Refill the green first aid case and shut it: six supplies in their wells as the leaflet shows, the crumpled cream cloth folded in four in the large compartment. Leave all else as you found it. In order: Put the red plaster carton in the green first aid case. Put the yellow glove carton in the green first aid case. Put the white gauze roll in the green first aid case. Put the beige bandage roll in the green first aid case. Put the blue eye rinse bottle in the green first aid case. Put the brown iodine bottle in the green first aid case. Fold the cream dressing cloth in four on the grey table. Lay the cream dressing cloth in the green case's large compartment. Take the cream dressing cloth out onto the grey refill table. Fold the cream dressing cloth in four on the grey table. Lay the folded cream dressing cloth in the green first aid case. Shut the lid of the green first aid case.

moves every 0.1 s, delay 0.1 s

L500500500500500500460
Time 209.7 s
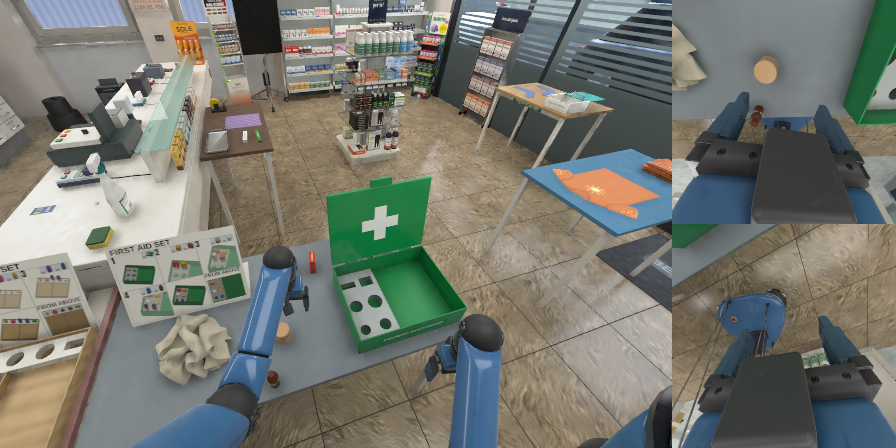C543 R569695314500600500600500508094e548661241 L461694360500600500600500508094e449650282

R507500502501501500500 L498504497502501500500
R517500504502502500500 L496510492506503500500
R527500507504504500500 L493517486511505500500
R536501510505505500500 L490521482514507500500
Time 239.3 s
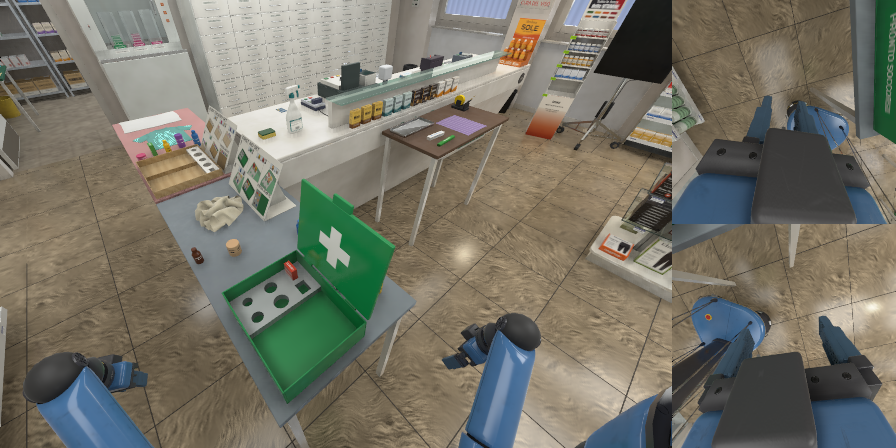C543 R581696328485597521582500557094e548662247 L375685305493597525597500525034e433661244

B526455554
B523460548
B520466542
B516472535
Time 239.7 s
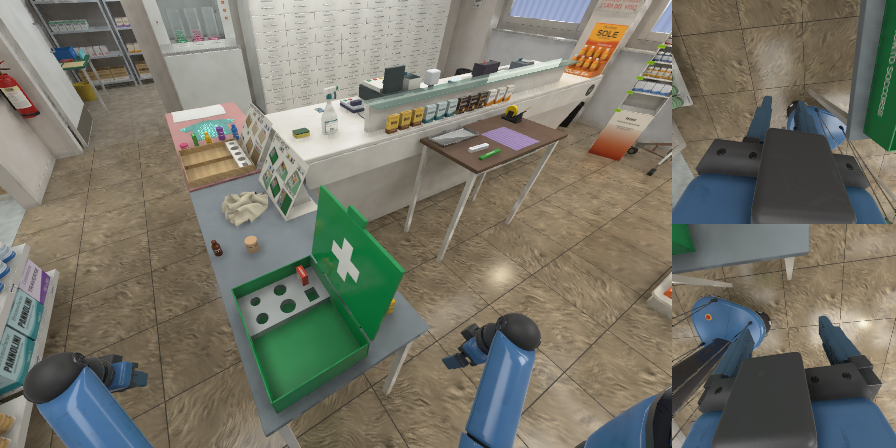C543 R581696328485597521582501557094e549662247 L375685305493597525597501525034e433661244

B512477528
B509484520
B505490511
hold
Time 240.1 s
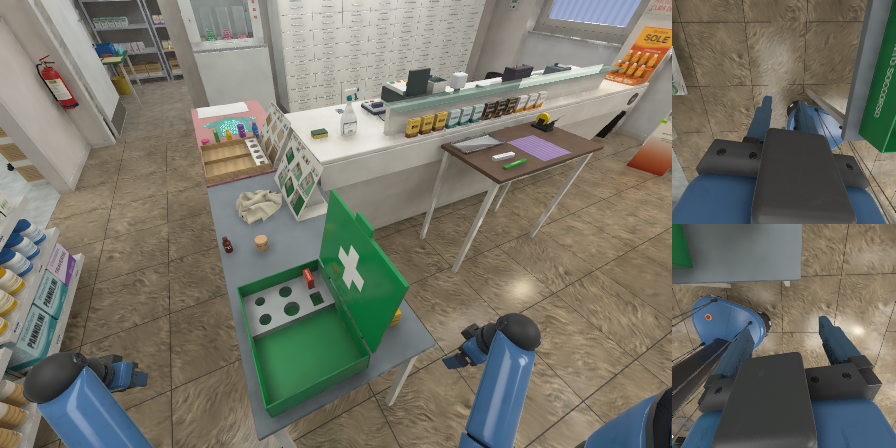C543 R581696328485597521582501557094e550662249 L375685305493597525597501525034e434661244

hold
hold
hold
hold
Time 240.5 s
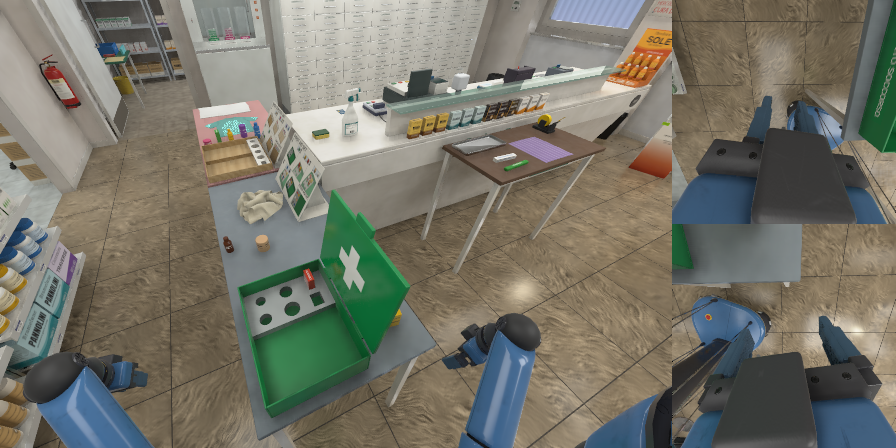C543 R581695328485597521582500557094e551662250 L375685305493597525597500525034e436661245

hold
R495501506500495500474
R489502511500490499500
R484503516500486499500
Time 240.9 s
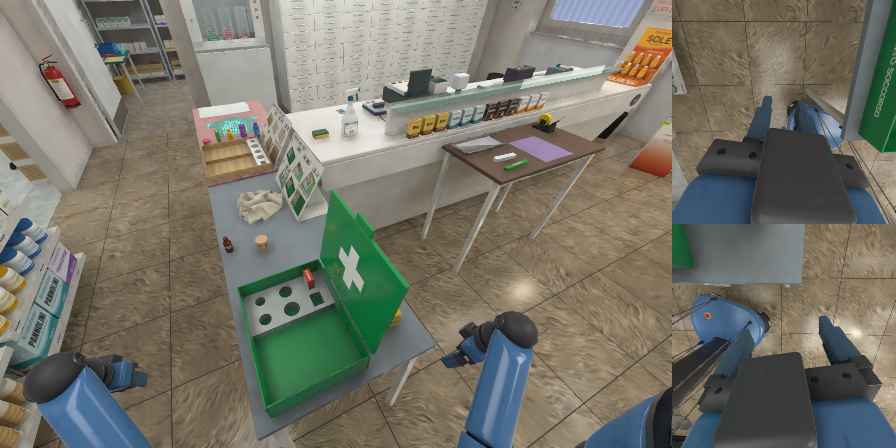C543 R580696330484597520579500561094e551662250 L375685305493597525597500525034e435661244

R482504519499484499500
R481504520499483499500
R481504520500482499500
R481504521500482499500
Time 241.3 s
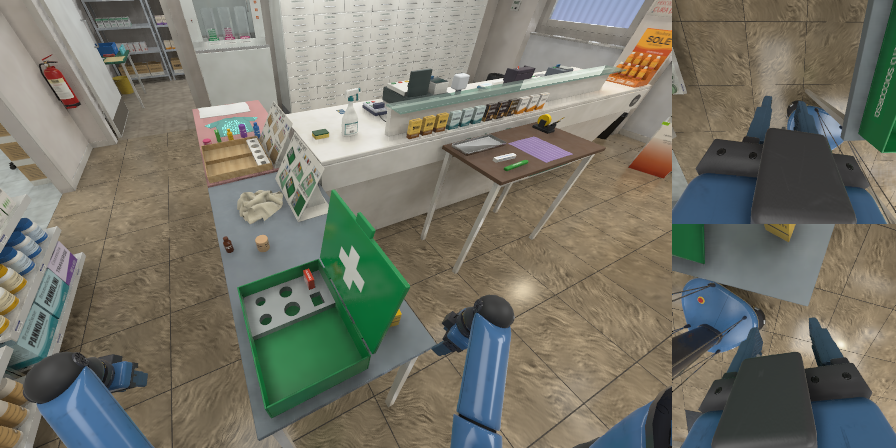C543 R572698338482597515562500578068e554661257 L375685305493597525597500525034e436661244

R481504521500482499500
R481504520500482499500
R481503520500482499500
R481503521500482499500
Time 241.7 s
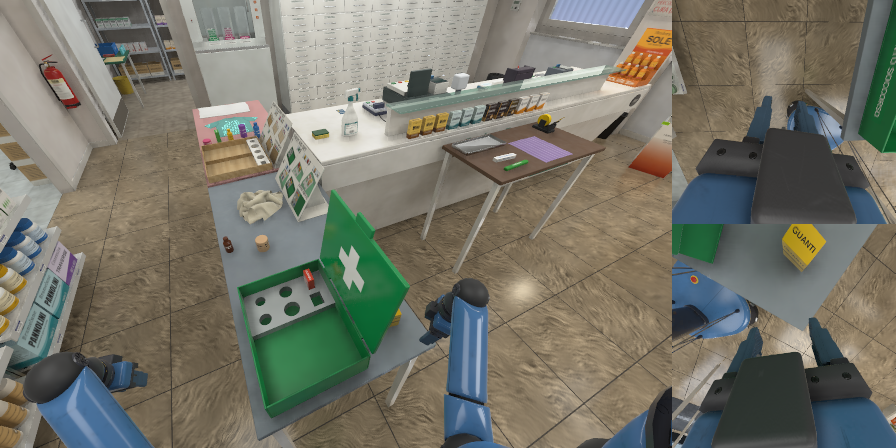C543 R563700347480598509538499593068e555660265 L375685305493597525597500525034e436661244

R481504521500483499500
R481504520500483499500
R482504520500482499500
R482504520500482499500
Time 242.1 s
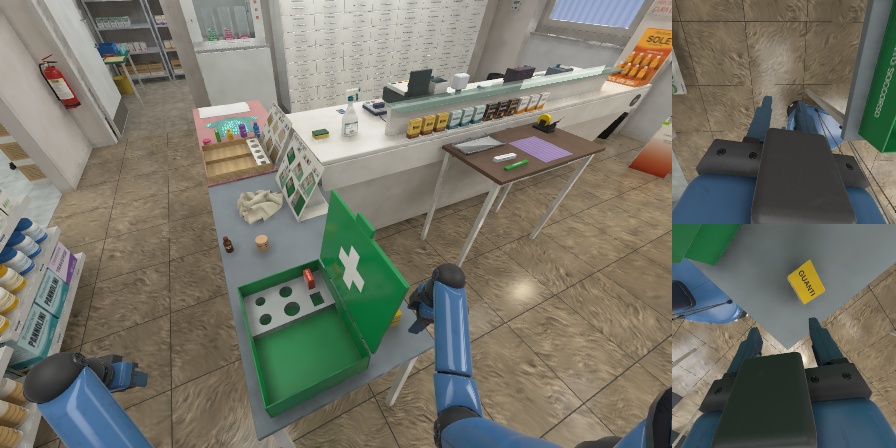C543 R555702356480598503512499599068e554657275 L375685305493597525597500525034e436661244

R482504520500483499500
R482503520500483499500
R483503519500484499500
R486502514500487499500
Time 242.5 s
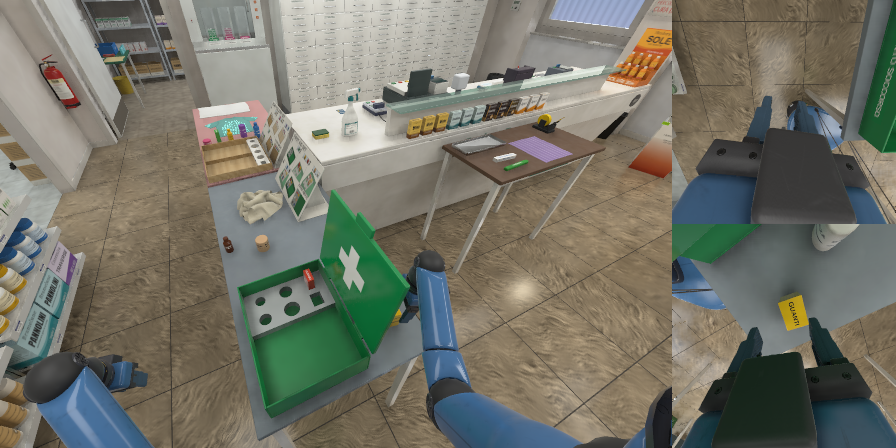C543 R547704365482598497485500599068e553653286 L375685305493597525597500525034e436661244

R491502510500491499500
R496501505
R499499501500499500500
hold
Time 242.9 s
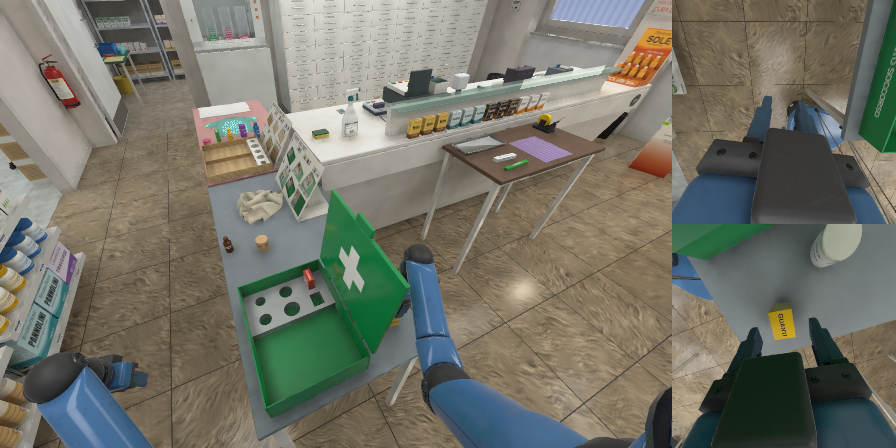C543 R543704369484599495474500597068e551650292 L375685305493597525597500525034e436661244

hold
R500510499
R500520499
R500525498501501500500
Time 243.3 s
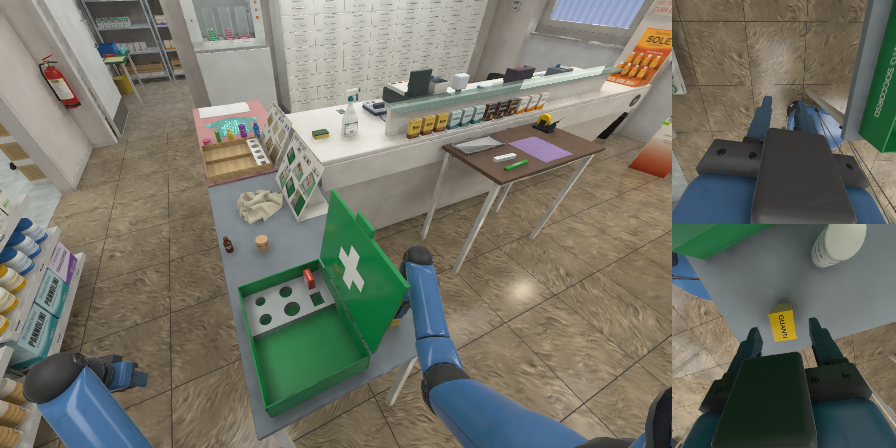C543 R543707368483598495474501596068e551650292 L375685305493597525597500525034e436661244

R500526498
R500523498
R500517499
R500509500
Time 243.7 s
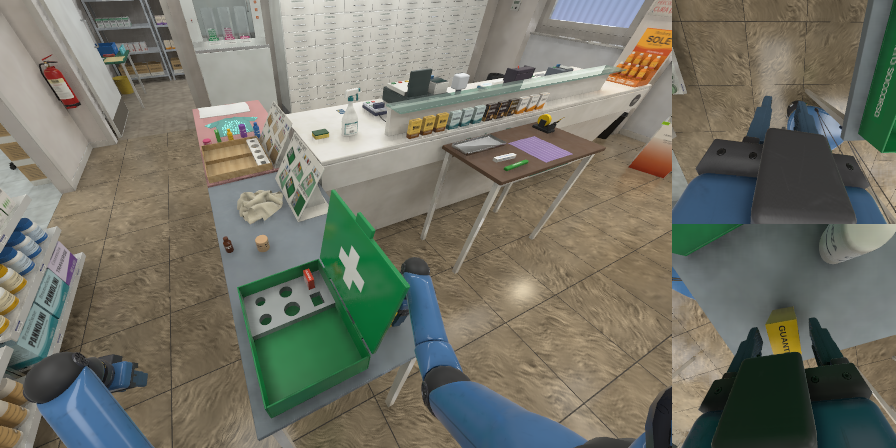C543 R543718368483599496474500597068e551651291 L375685305493597525597500525034e436661244

hold
hold
R500499499500500501461
hold
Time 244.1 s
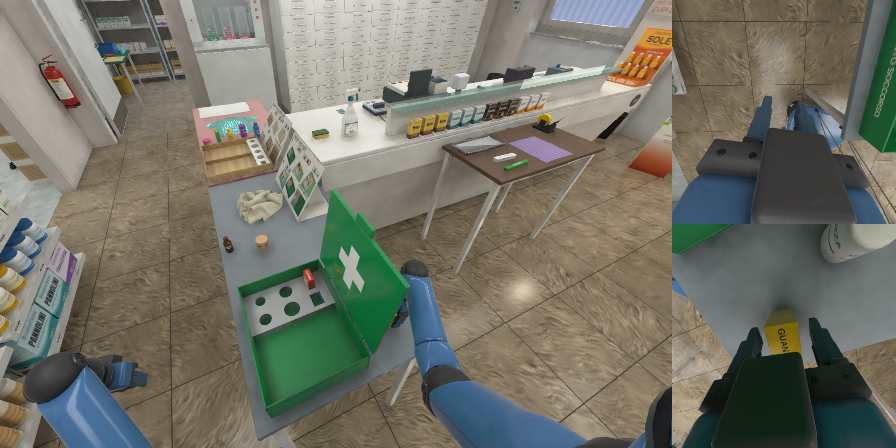C543 R543719368483598496474500597068e551651291 L375685305493597525597500525034e436661244

R501500500500500500500
hold
hold
hold
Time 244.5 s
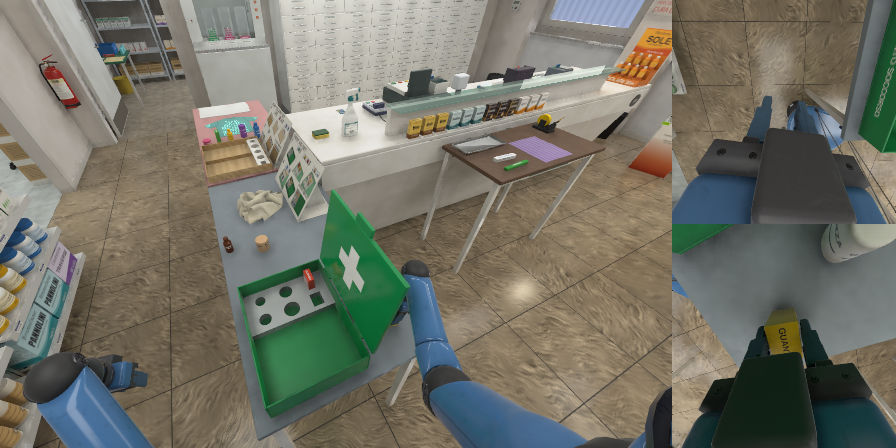C543 R543719368483598496474500597042e551651291 L375685305493597525597500525034e436661244

hold
hold
R504494497501505501500
R508488494502510502500
R511484492502513503500
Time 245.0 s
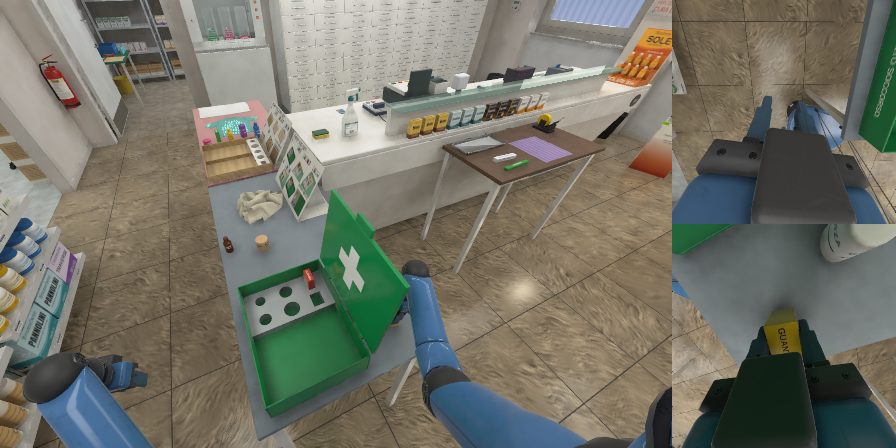C543 R544718367482598497477499597041e552651290 L375685305493597525597500525034e436661244

R513481490503515503500
R515479489503517503500
R515479489503518504500
R515480490503518504500
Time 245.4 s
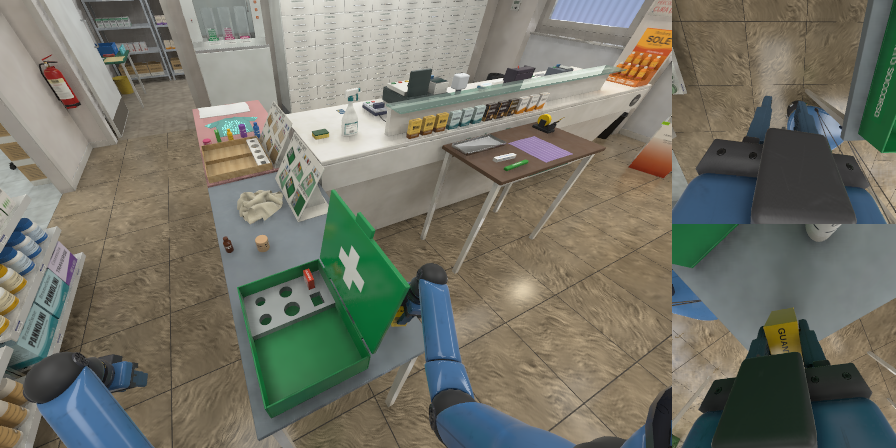C543 R550710363478597506500494600041e553656280 L375685305493597525597500525034e435661244

R516480490502517504500
R516479491502517504500
R516479491503517504500
R516479490503517503500
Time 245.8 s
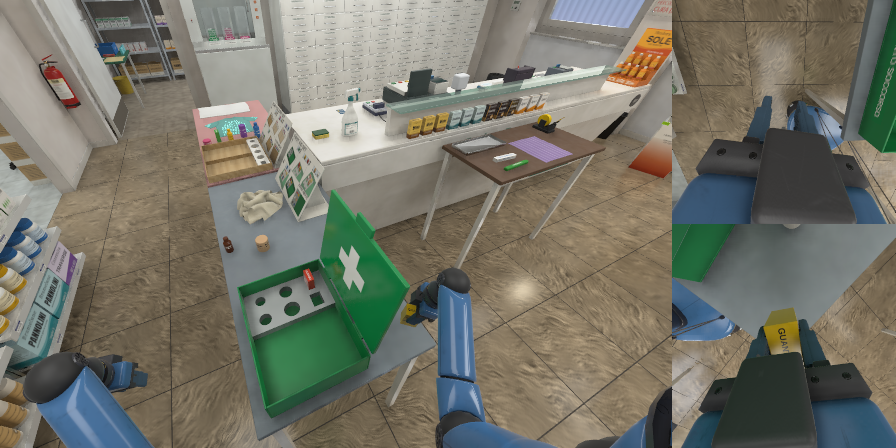C543 R557701359475595516527491596041e555658272 L375685305493597525597500525034e436661244

R516479489503518503500
R516479490503518504500
R516480490503517504500
R517479490503517504500
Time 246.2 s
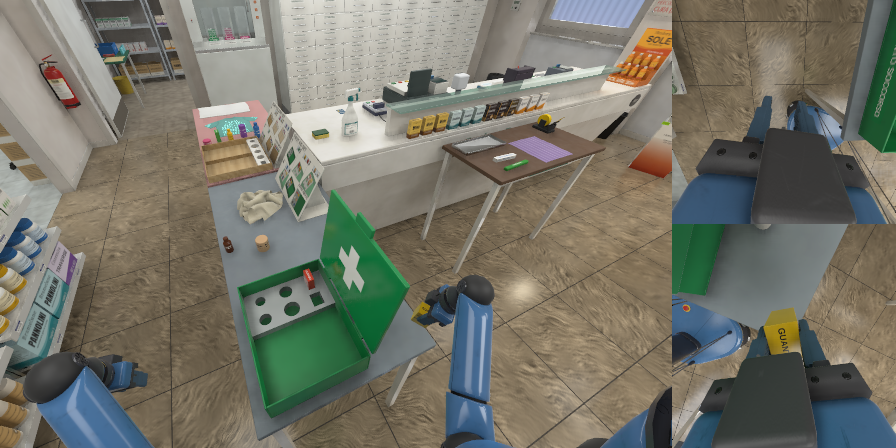C543 R564692355476593528553488584041e555660265 L375685305493597525597500525034e436661244

R517479490503518503500
R517479490503518503500
R516479490503517504500
R517479490503517504500
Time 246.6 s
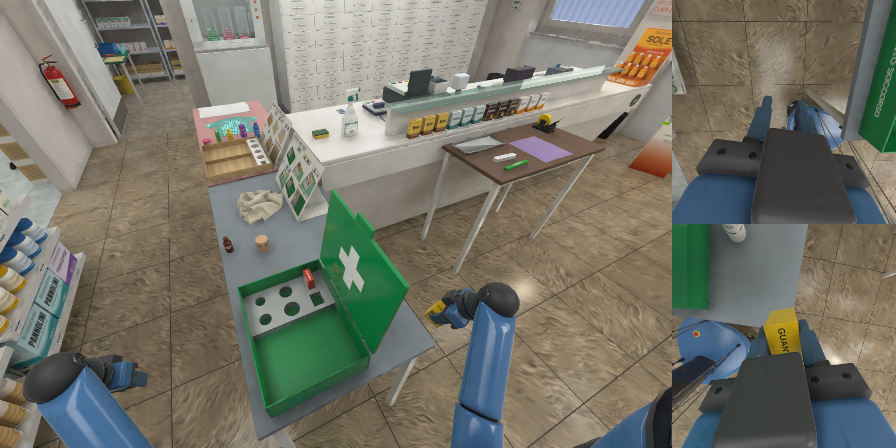C543 R571682350480590538574488566041e555661260 L375685305493597525597500525034e435661244

R517479490503518504500
R517479490503518503500
R517479490503517503500
R518479489503517504500
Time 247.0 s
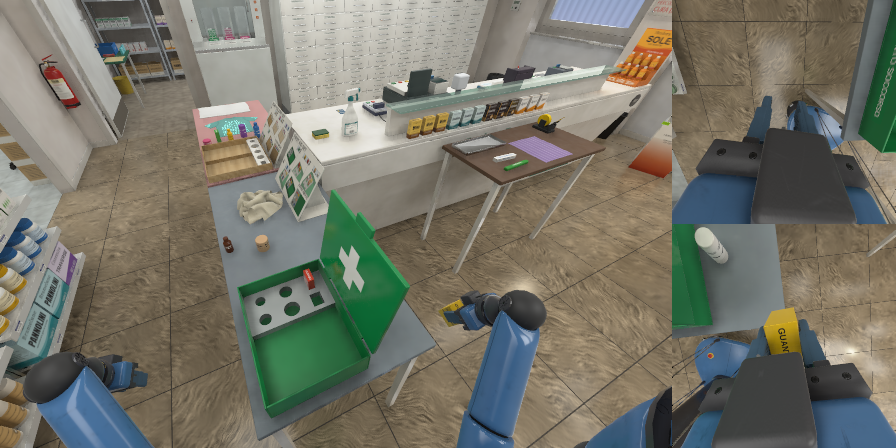C543 R579673346487587547590490543041e554661256 L375685305493597525597500525034e436661244

R518479489503517504500
R517479489502518503500
R517480490502518503500
R517481490503516503500
